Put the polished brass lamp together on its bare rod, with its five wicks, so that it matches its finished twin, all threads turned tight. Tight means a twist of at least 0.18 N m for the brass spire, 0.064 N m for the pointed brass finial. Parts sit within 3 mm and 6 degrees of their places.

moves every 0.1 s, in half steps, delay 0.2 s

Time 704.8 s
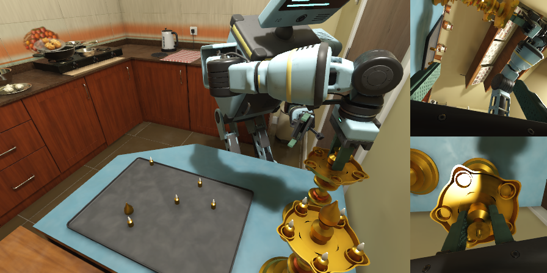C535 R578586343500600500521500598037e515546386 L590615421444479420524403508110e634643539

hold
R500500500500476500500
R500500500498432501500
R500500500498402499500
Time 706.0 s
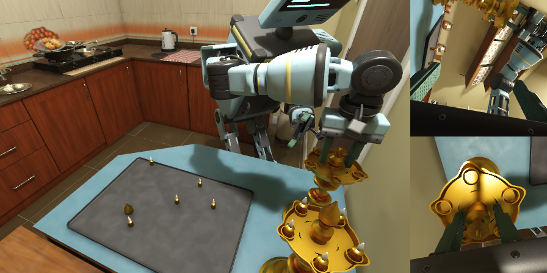C535 R578586344500600500403500523044e515548385 L590615421444479420524403508110e634643539

R500502500499390498500
R500500500498390499500
R500498500498390499500e500496500
R500500500499390498500
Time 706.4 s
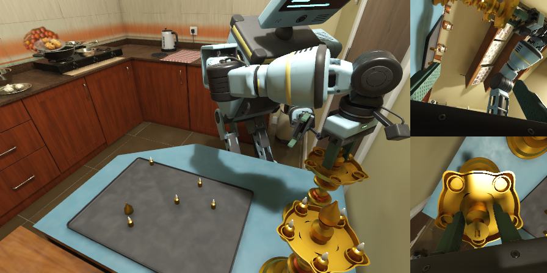C535 R578587343500600500416500445044e515549385 L590615421444479420524403508110e634643539

R500500500499390498500
R500502500498388501500
R500500500498390501500
R500498500499390498500
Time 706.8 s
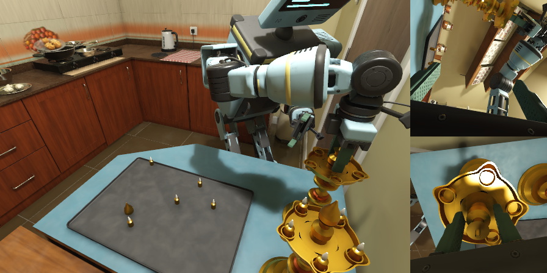C535 R578587343500600501483501401044e515549385 L590615421444479420524403508110e634643539

R500500500499390498500
R499500498499390498500
R500500500499390498500
R500500500498390499500
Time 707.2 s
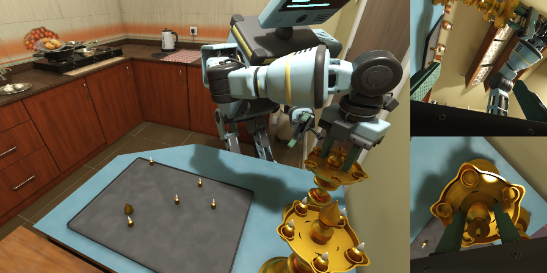C535 R578587344500600500561500420044e515550385 L590615421444479420524403508110e634643539

R500500500498390501500e500496500
R500500500500390500500
R500500500500390500500
R500502500499390498500
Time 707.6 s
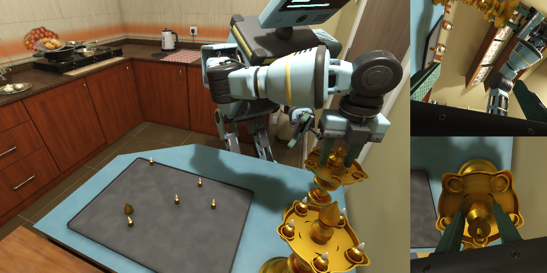C535 R578586343500600500599500490044e515550385 L590615421444479420524403508110e634643539

R500500500499390498500
R500500500498414499500
R500500500498458501500
hold
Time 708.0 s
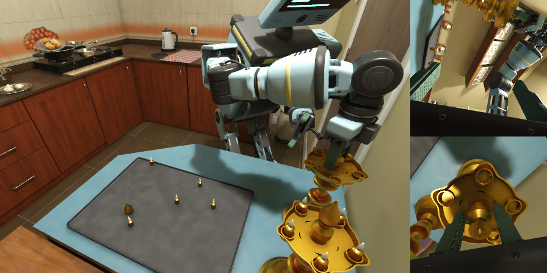C535 R578586343500600501573499568044e516551385 L590615421444479420524403508110e634643539

R500500500
R500500500500500500500
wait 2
R500500500500500500460
R500500500500500500460
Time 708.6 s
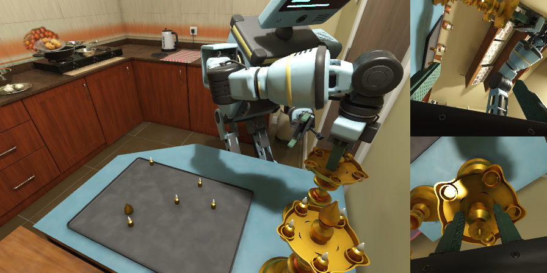C535 R578587343500600500570500572044e516551385 L590615421444479420524403508110e634643539

R500500500500500500461
hold
R499500498500526500500
R500500500500570500500
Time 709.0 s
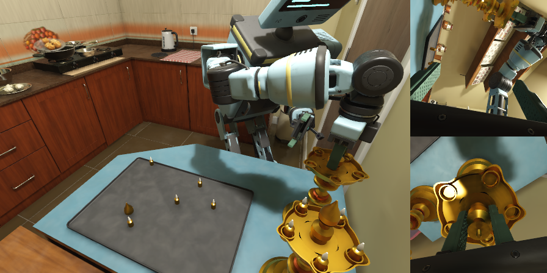C535 R578587344500600500569500572032e516551385 L590615421444479420524403508110e634643539

R500500500502600501500
R499500498502610501500
R499500498501612502500e496492501
R499500498501612502500
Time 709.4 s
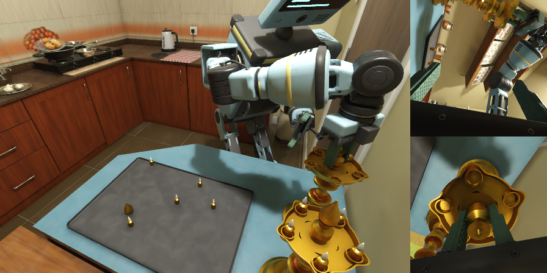C535 R578587344500600501596500526032e516551385 L590615421444479420524403508110e634643539

R498500499501612502500
R498500499501612502500
R498500499501612502500
R499500498501614502500
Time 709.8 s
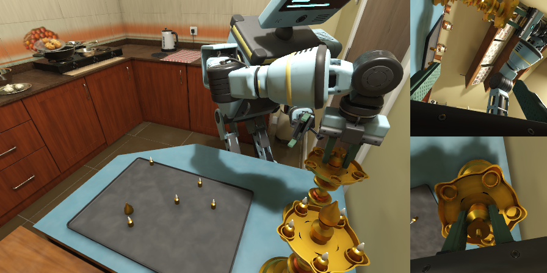C535 R578587344500600501585500447031e515550385 L590615421444479420524403508110e634643539

R499500498502612501500
R498500501502612501500
R498500501502612501500
R498500501502612501500
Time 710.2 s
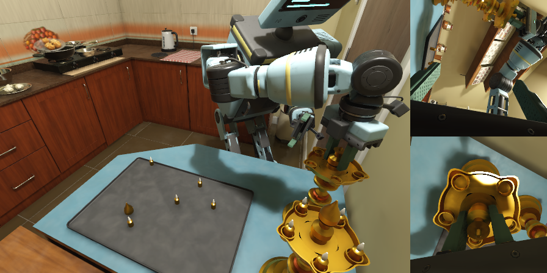C535 R578587344500600500517500402031e515549385 L590615421444479420524403508110e634643539

R498500501502612501500
R500500500502612501500e502492501
R500500500502612501500
R500500500502612501500
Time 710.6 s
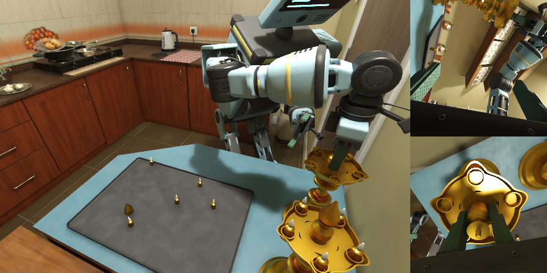C535 R578587343500600500431500428031e515549385 L590615421444479420524403508110e634643539

R498500501502612501500
R498500501501612502500
R498500501501610502500
R500500500501610502500
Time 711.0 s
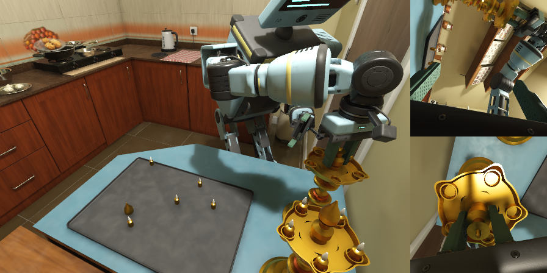C535 R578587343500600500400500492031e515548385 L590615421444479420524403508110e634643539

R500500500502612501500
R500500500502612501500e502492501
R498500501501600502500
R498500501501578502500
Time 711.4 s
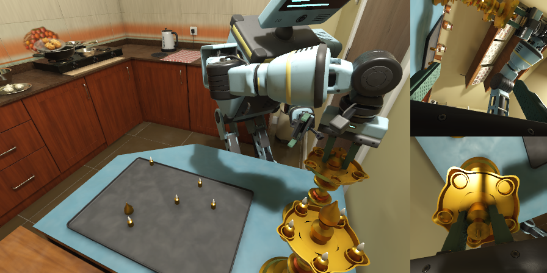C535 R578587343500600500427500568031e515548385 L590615421444479420524403508110e634643539

R498500501502562501500
R500500500502556501500
R500500500502556501500
R500500500502556501500
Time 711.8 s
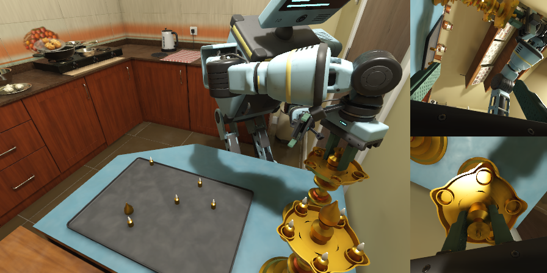C535 R578587343500600500479500598031e515547386 L590615421444479420524403508110e634643539

R500500500502546499500
R500500500502528499500
R500500500502516499500
R500500500502512499500
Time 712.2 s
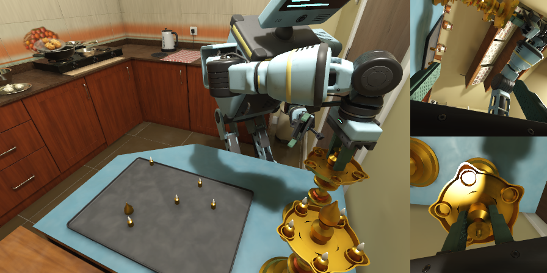C535 R578587343500600500510500599031e515546386 L590615421444479420524403508110e634643539

R500500500502510499500
R500500500502510499500
R500500500500508500500
hold
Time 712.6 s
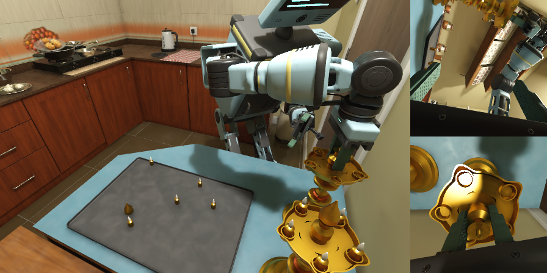C535 R578587343500600500518500598031e515546386 L590615421444479420524403508110e634643539

hold
R500500500502502499512
hold
hold
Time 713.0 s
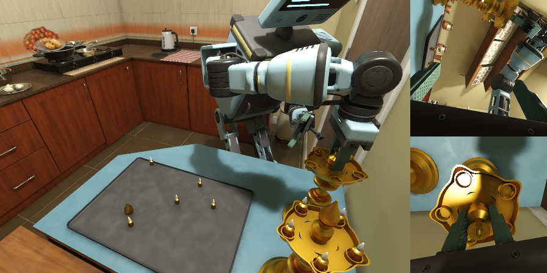C535 R578587343500600500520500598031e515546386 L590615421444479420524403508110e634643539

hold
R500500500500492500500
R500500500498454501500
R500500500498416501500
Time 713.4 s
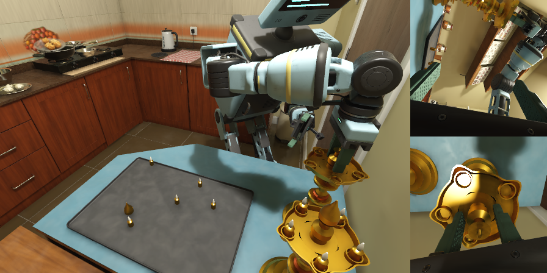C535 R578587343500600501521499598043e515546386 L590615421444479420524403508110e634643539

R500500500500398500500
R500500500499392498500
R500500500499392498500
R500500500498394499500e498498501
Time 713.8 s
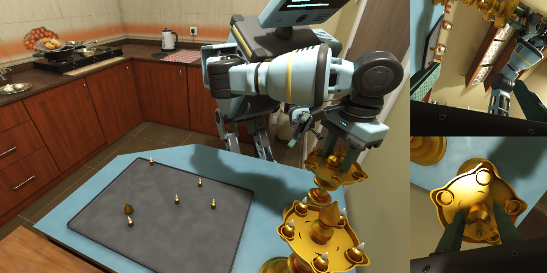C535 R578587343500600501460499592043e515547385 L590615421444479420524403508110e634643539

R500500500498392499500
R500500500499392498500
R500500500499392498500
R500500500498392499500
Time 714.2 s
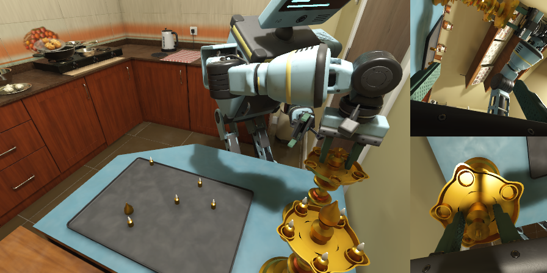C535 R578587344500600500403500526043e515548385 L590615421444479420524403508110e634643539

R500500500498392499500
R500500500500400500500
R500500500500438500500
R500500500500476500500
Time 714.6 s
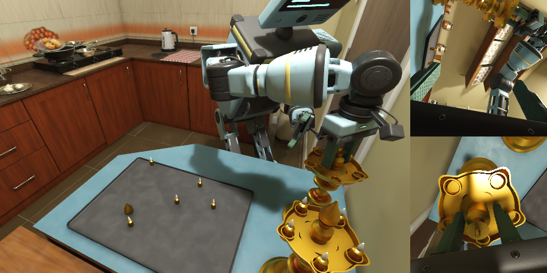C535 R578587344500600500409500458043e515549385 L590615421444479420524403508110e634643539

hold
hold
R500500500500502500460
R500500500500502500460
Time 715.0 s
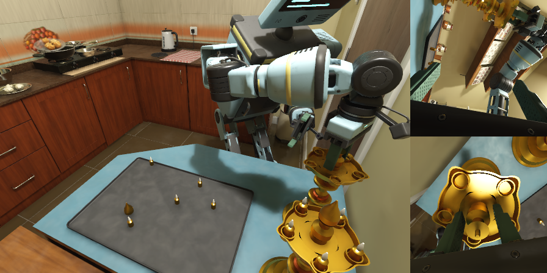C535 R578587344500600501419500441043e515549385 L590615421444479420524403508110e634643539

R500500500500500500465
hold
R499500498500504500500
R499500498500524500500
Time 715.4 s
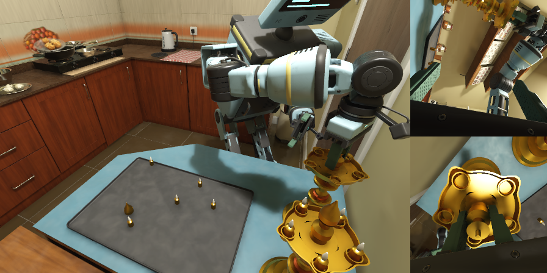C535 R578587344500600501419500442031e515549385 L590615421444479420524403508110e634643539

R499500498500544500500
R499500498500556500500
R499500498500556500500
R500500500500488500500
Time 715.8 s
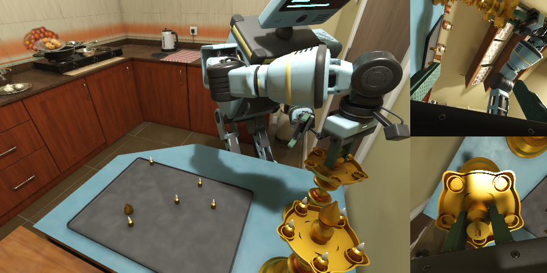C535 R578587344500600500406500465031e515549385 L590615421444479420524403508110e634643539

hold
hold
hold
hold
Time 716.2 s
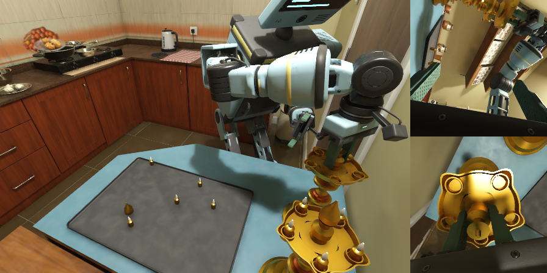C535 R578587344500600500408500461031e515549385 L590615421444479420524403508110e634643539

R500500500500528500500
R500500500500554500500
R500500500500544500500
hold
hold
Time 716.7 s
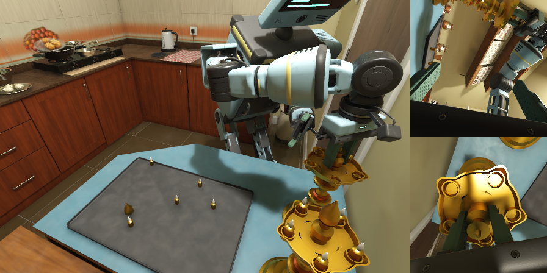C535 R578587344500600500402500479031e515549385 L590615421444479420524403508110e634643539

hold
R500500500502502499515
hold
hold
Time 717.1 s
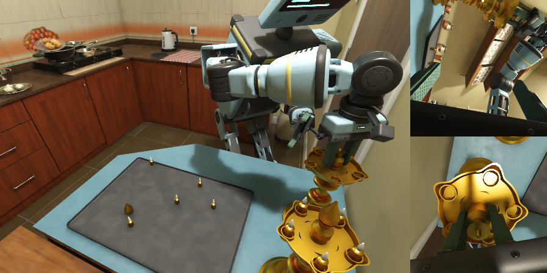C535 R578587343500600500401500486031e515549385 L590615421444479420524403508110e634643539

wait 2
R500498500
R500490500
R500474500
R500452500
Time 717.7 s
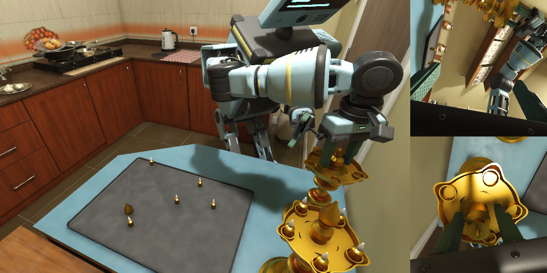C535 R578586343500600501401500486046e516549385 L590615421444479420524403508110e634643539

R501430502498498501500
R486428508496498499500e487450514
R461446516493496498500e450454513
R434478525489494497500e407468516
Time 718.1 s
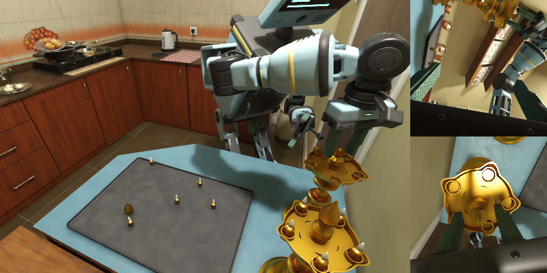C535 R578575344500600500401500486046e516541387 L590615421444479420524403508110e634643539

R420514533487494497500
R415540537487492497500
R415548537486492495500
R415550537488492495500
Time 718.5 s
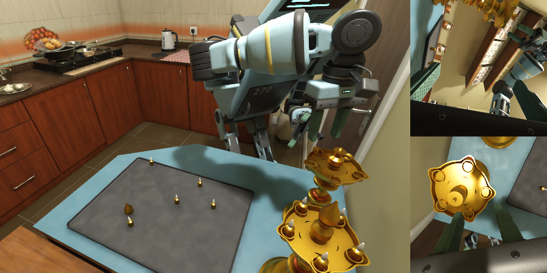C535 R564573350502600491402501482046e494539390 L590615421444479420524403508110e634643539

R416550536489492497500
R418556536487492497500
R424560534487492497500
R426564532487494497500
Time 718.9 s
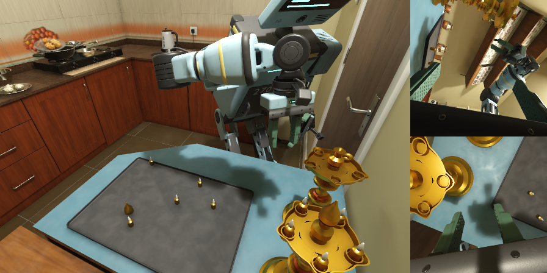C535 R548582356506598483403502476046e475546396 L590615421444479420524403508110e634643539

R427566529487494497500
R430570531488492495500
R431570530488492495500
R431572530489494497500
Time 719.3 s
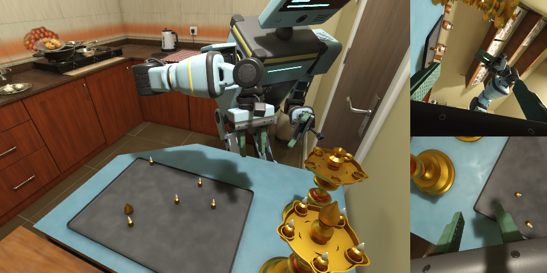C535 R532596363510596473404501471046e456555409 L590615421444479420524403508110e634643539

R433572530489494497500
R433570528489494497500
R433568528489494497500
R433562530489494499500
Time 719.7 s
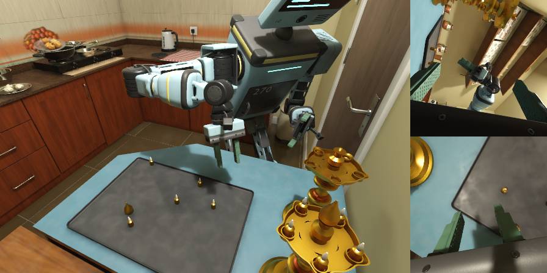C535 R517611370514593465406502465046e442563428 L590615421444479420524403508110e634643539

R433554530491494498500e471510594
R441544526493496498500
R456532520493498498500
R472520513
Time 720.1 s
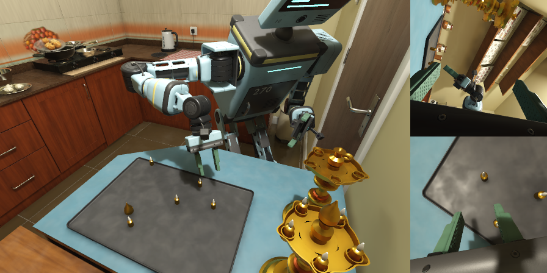C535 R502625376518590459408500461046e434565449 L590615421444479420524403508110e634643539

hold
hold
R500500500
hold
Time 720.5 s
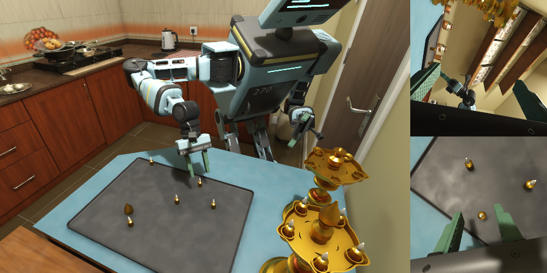C535 R496630379519588457409500459046e433565458 L590615421444479420524403508110e634644539

R500506500500500500483
R499518498
R499532498
R500544500
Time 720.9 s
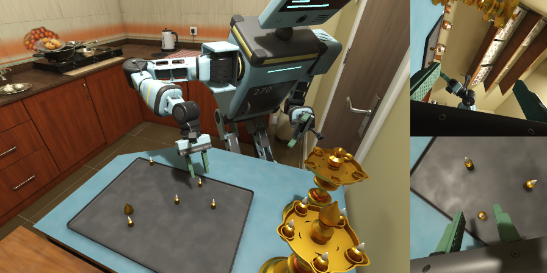C535 R496630379519588457409500459036e433565458 L590615421444479420524403508110e634644539

R501544502
R500534500
R500522500
hold
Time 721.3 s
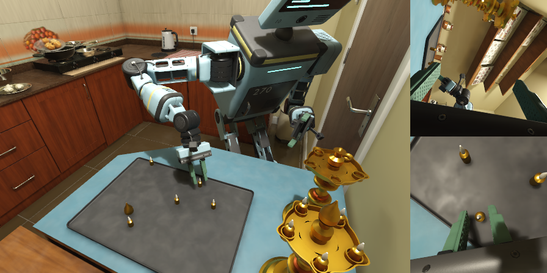C535 R496639379519588457409500459029e433565455 L590615421444479420524403508110e634644539

hold
hold
R500500500500500500471
R502500499
hold
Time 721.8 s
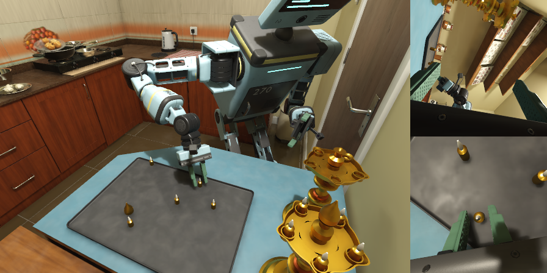C535 R496641379519588457409500459029e433565454 L590615421444479420524403508110e634644539

hold
hold
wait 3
R500490500
R500472500e497504513
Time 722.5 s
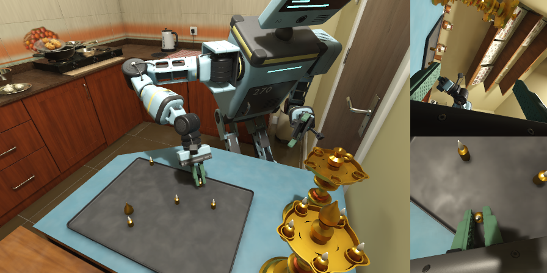C535 R496641379519588457409500459015e433565453 L590615421444479420524403508110e634644539

R500448500e497502521
R500424500e500504523
R510410497
R527408493
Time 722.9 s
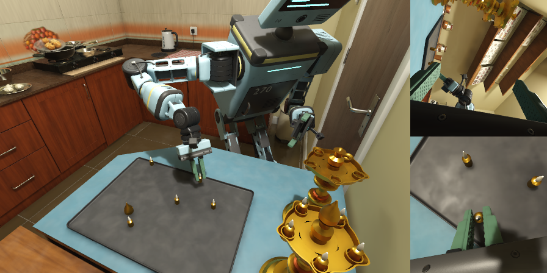C535 R496633379519588457409500460015e433565456 L590615421444479420524403508110e634643539

R548414485500502500500
R567424478
R578432475502502499500
R582432474500502500500
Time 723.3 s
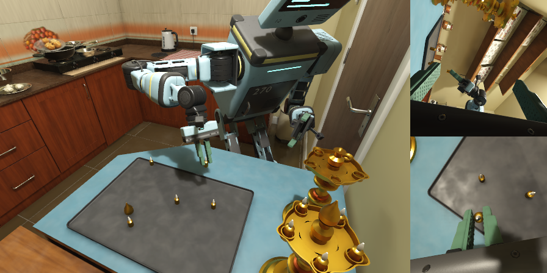C535 R503614377519588457408500461015e433565453 L590615421444479420524403508110e634643539

R580432475500504500500
R580432475
R580432475500502500500
R580434475500504500500e565464409 Le498500501
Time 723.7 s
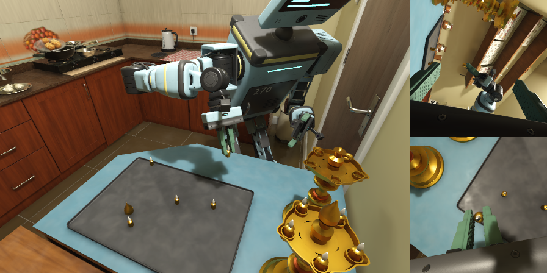C535 R521599371518588457407500463015e440562432 L590615421444479420524403508110e634643539

R580434475
R580432475500502500500
R580434475500502500500
R582436474498504501500
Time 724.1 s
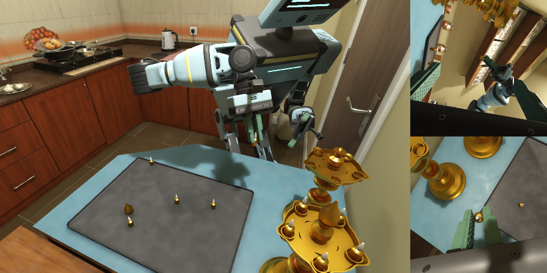C535 R538584366517588456406500465015e454555412 L590615421444479420524403508110e634643539

R584448474
R586466473e585466455
R588482473500502500500e585472461
R586494473e581476469
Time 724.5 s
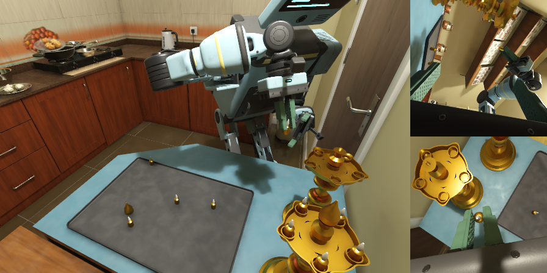C535 R559571360515588456406500467015e477545396 L590615421444479420524403508110e634643539

R573512477
R551530482
R529546490499500498500
R513546495
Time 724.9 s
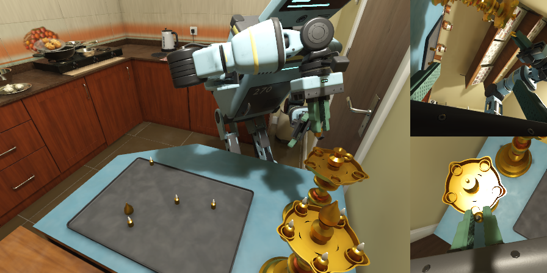C535 R573572356515589456405499467015e489542391 L590615421444479420524403508110e634643539

R506532498
hold
hold
R498500501
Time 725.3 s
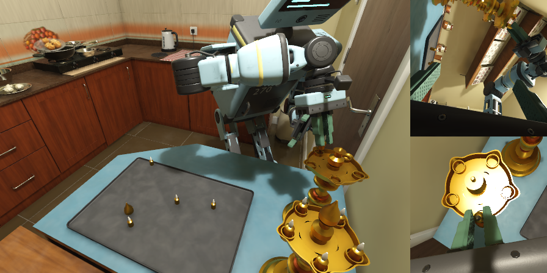C535 R576581355515588456405500467015e492546389 L590615421444479420524403508110e634643539

hold
R500502500
R500506500
R498510501
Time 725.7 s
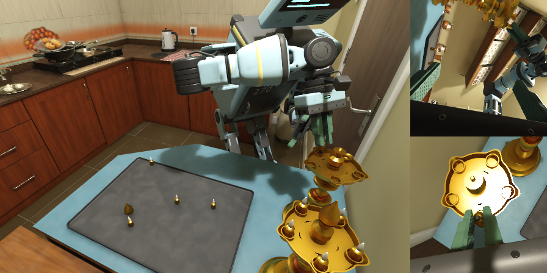C535 R576581355516588456405500467015e492546389 L590615421444479420524403508110e634643539

R498510499
R498510499
R500510500
R500510500
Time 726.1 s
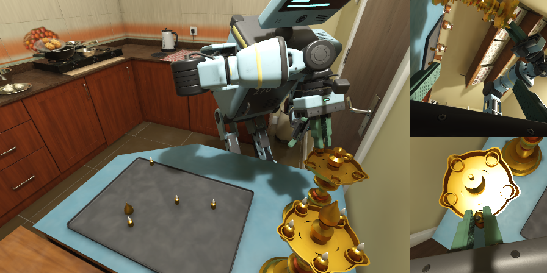C535 R576583354516588456405500467015e491547389 L590615421444479420524403508110e634643539

R500508500
R500508500
R500510500
R500508500
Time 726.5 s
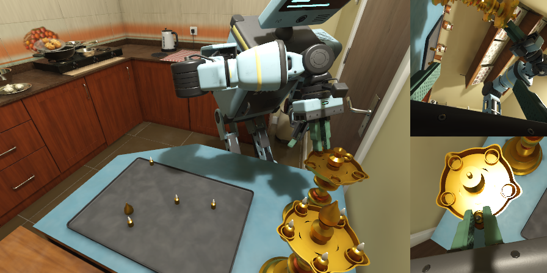C535 R576585354515588456405500467015e491548389 L590615421444479420524403508110e634643539

hold
R500500500
hold
hold
hold
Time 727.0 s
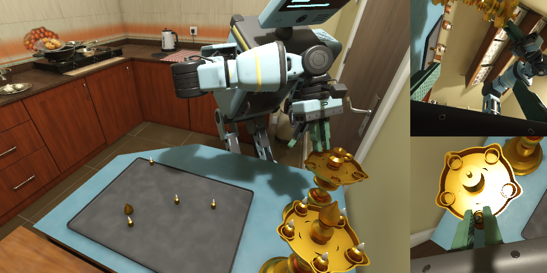C535 R576585355516588455405500467015e491548389 L590615421444479420524403508110e634643539

hold
hold
R500500500500500500513
hold
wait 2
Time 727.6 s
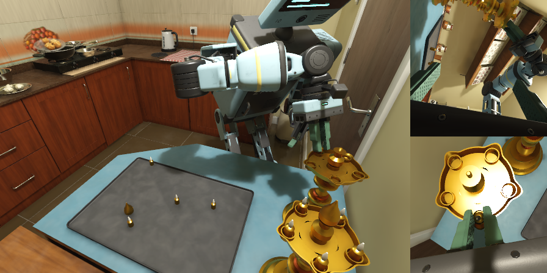C535 R576585355515588456405500467023e491548389 L590615421444479420524403508110e634643539

hold
R500498500
R500490500
R500476500
R494458502500502500500
R480438503500504500500
